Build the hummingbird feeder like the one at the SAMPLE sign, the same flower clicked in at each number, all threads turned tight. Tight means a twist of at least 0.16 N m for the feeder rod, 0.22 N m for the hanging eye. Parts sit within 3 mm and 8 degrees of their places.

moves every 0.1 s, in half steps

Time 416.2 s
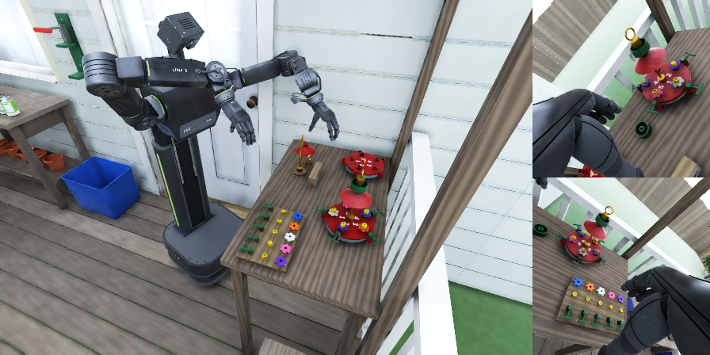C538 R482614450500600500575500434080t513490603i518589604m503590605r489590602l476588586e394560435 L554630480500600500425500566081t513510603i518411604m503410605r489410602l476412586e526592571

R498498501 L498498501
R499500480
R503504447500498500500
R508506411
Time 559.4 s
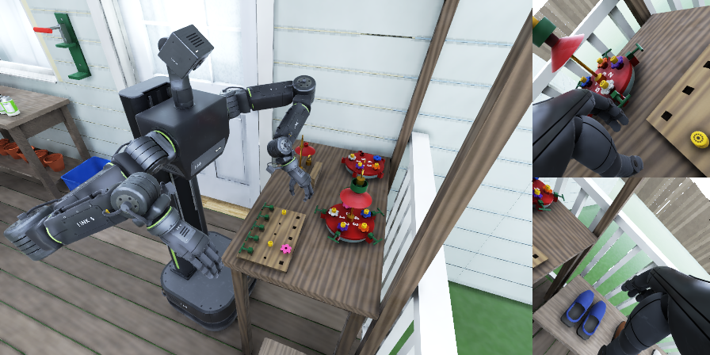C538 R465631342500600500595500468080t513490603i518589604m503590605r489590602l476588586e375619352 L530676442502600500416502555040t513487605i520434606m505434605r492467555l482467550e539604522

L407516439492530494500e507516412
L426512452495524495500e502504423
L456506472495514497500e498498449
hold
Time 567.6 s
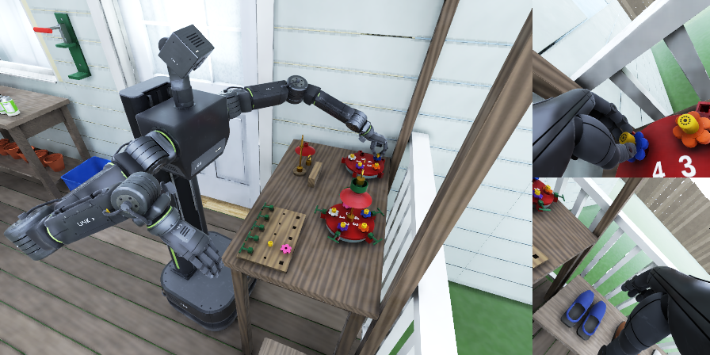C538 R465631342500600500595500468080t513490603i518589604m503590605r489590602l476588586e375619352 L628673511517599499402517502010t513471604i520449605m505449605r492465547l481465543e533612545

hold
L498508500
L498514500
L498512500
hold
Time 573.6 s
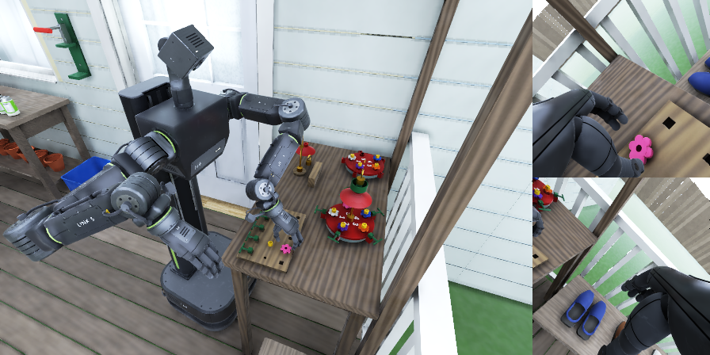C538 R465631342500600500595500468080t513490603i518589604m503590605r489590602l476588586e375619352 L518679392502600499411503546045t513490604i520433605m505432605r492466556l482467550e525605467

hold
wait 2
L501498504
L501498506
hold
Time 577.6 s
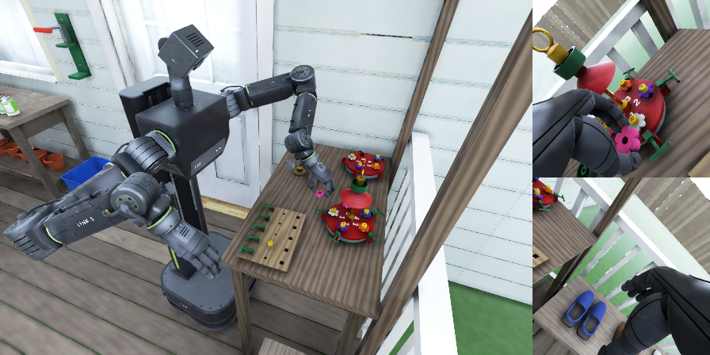C538 R465631342500600500595500468080t513490603i518589604m503590605r489590602l476588586e375619352 L551661436503600498412504547031t513483604i520439605m505439604r492465547l482465543e537593520

L579484610r499499499e477508615
L579498612502502500500e472514606
L579504612e471526598
L581508612e469536592
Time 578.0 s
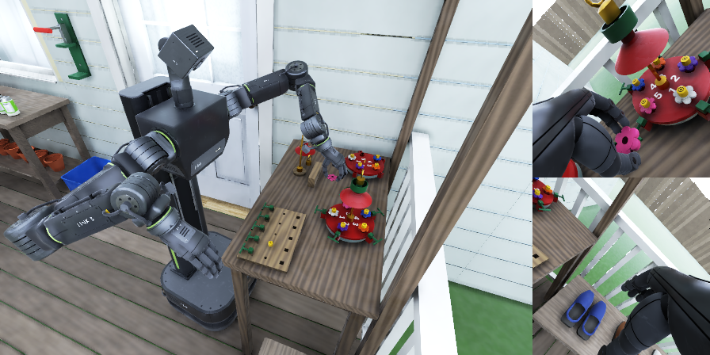C538 R465631342500600500595500468080t513490603i518589604m503590605r489590602l476588586e375619352 L565660456503600498413503548031t513483604i520439605m505439604r491464547l482465543e532596540

L581508612e468550586
L579510612
L580510614
L579508612
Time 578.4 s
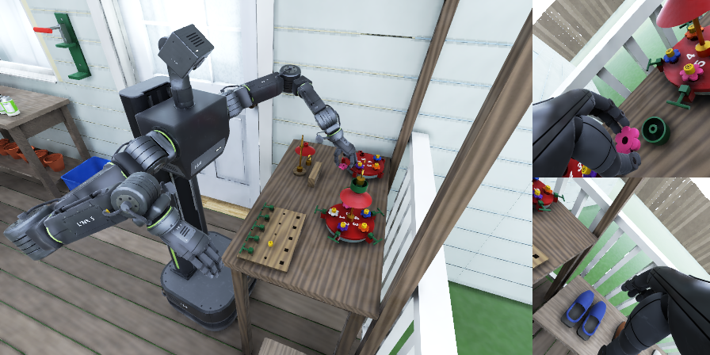C538 R465631342500600500595500468080t513490603i518589604m503590605r489590602l476588586e375619352 L580662476502600498413503548031t513483604i520439605m505439604r491464547l482465543e526604555

L581508610
L581508610
L579508610e486508518
L579508612
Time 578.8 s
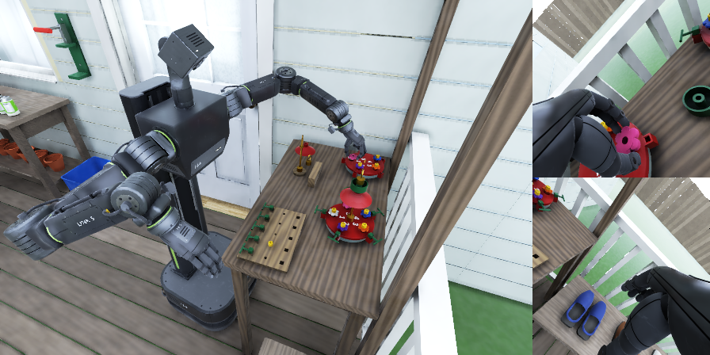C538 R465631342500600500595500468080t513490603i518589604m503590605r489590602l476588586e375619352 L595664496502600498413503549031t513483604i520439605m505439604r491464547l482465543e522607561

L579506612500502498500
L579508610
L575510605
L559522582
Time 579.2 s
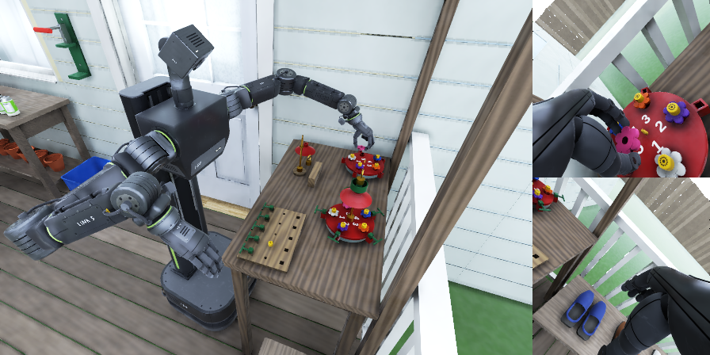C538 R465631342500600500595500468080t513490603i518589604m503590605r489590602l476588586e375619352 L610665516502600498413503549031t513483604i520439605m505439604r491464547l482465543e523609560

L538534554
L518528524
hold
hold
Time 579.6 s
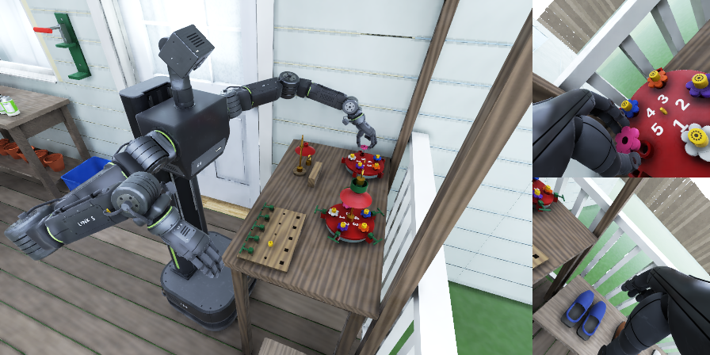C538 R465631342500600500595500468080t513490603i518589604m503590605r489590602l476588586e375619352 L615670523502600498413503549031t513483604i520439605m505439604r491464547l482465543e525612557

L498498500
L498498500502500500500
hold
hold
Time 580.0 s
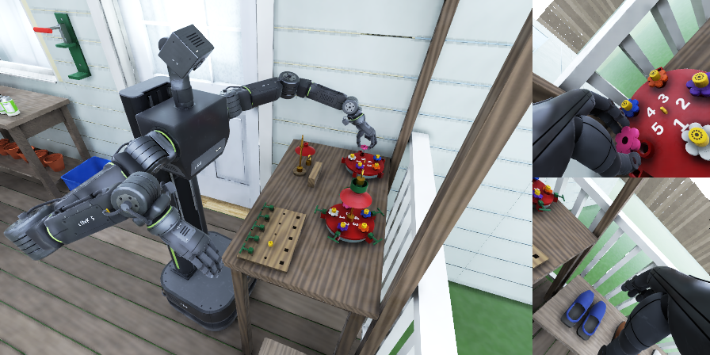C538 R465631342500600500595500468080t513490603i518589604m503590605r489590602l476588586e375619352 L615670523503600499413503549031t513483604i520439605m505439604r491464547l482465543e525611557

L495514497500500502500
L493526498
L495530497
L496524499
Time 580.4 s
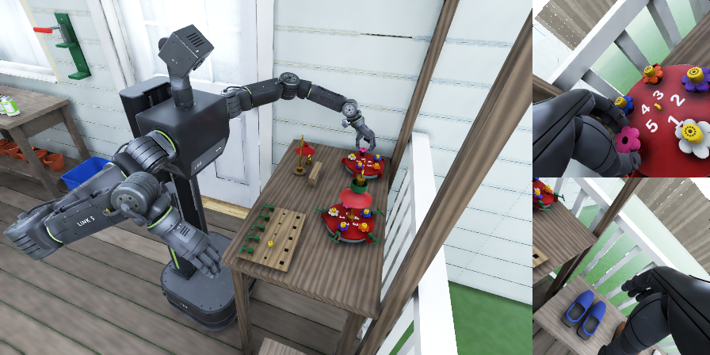C538 R465631342500600500595500468080t513490603i518589604m503590605r489590602l476588586e375619352 L614674522502600499413502549031t513483604i520439605m505439604r491464547l482465543e525613557

L498516500
L496512501
L498508500
L498504499500500502500
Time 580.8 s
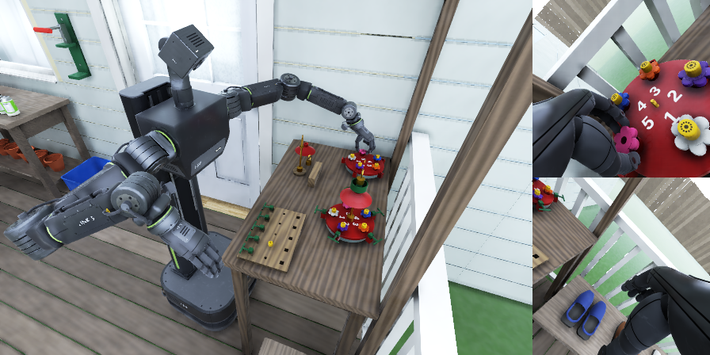C538 R465631342500600500595500468080t513490603i518589604m503590605r489590602l476588586e375619352 L614676522502600499413502549031t512482604i520439605m505438605r491464547l482465543e526613556

L498502499
L498500499
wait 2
Lt501495500i499503500m500503500
Lt500499500i500501500m500501500
Lt500501500i500499500m500499500
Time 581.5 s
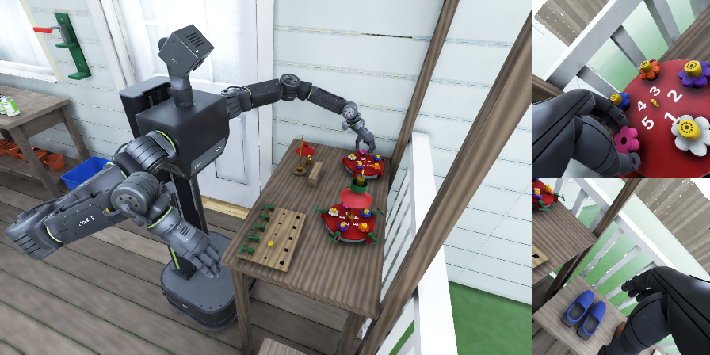C538 R465631342500600500595500468080t513490603i518589604m503590605r489590602l476588586e375619352 L615676522501600499413501549032t512483604i520439605m505438605r491464547l482465543e526613556

Lt500501500i500498500m500498500
Lt500502500i500497500m500497500
Lt500503500i500497500m500497500
Lt500504500i500496500m500496500
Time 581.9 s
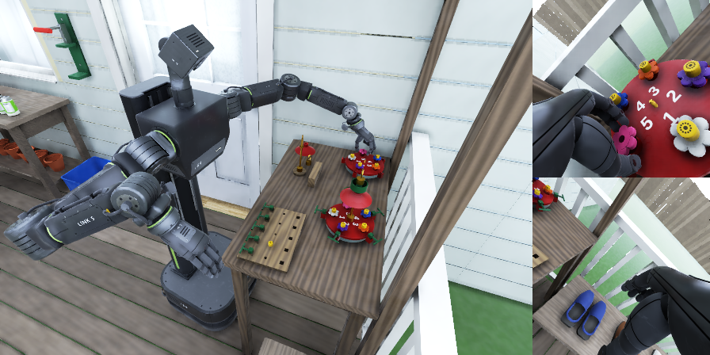C538 R465631342500600500595500468080t513490603i518589604m503590605r489590602l476588586e375619352 L614677522501600499413501549037t511485604i520436605m505435605r491464547l482465543e526614556

Lt501504500m500498500r500501503l500501502
Li500497500m500499500l500501503
Lm500499500r500501506l501502504
Lr500501504l500500503
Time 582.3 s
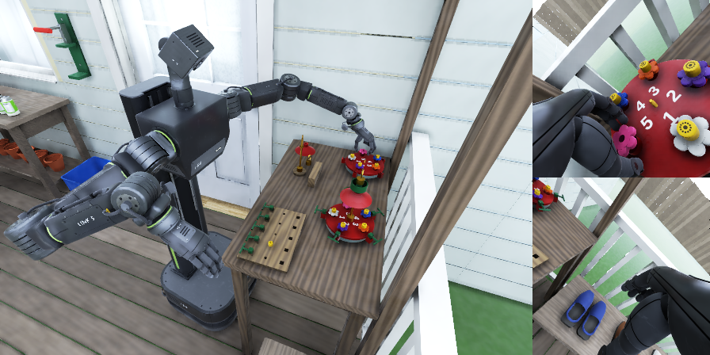C538 R465631342500600500595500468080t513490603i518589604m503590605r489590602l476588586e375619352 L614677522501600499413501549044t512489604i520433605m505433605r491465551l482466546e526613556

Lr500500503l501501503
L498496500r500500502
Ll501501502
L498488500500500498500r500500501l500500501e498490499
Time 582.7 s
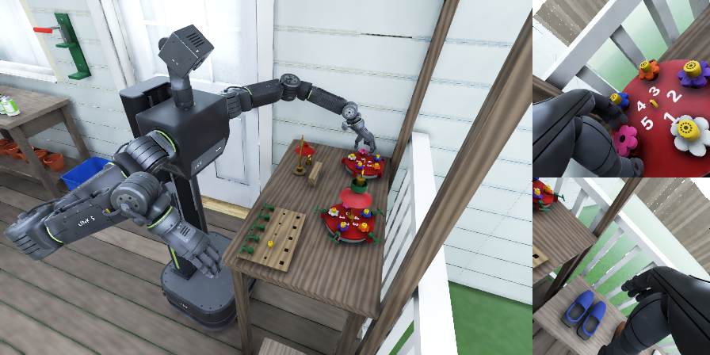C538 R465631342500600500595500468080t513490603i518589604m503590605r489590602l476588586e375619352 L614676522501600499413501549045t512489604i520432605m505432605r491466554l482467549e526613556

L499476502r500500501l500500501
L500470502499500496500
hold
L498490500
